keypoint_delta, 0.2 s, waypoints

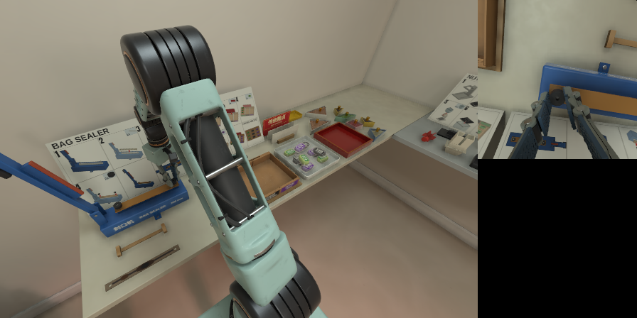R -255 563 500, 0 100 1, -53 1 -85, 23. Base. Camera 673, 0 68 74, 100 0 0

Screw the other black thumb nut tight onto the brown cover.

R500501500489500480511500520 B500500500
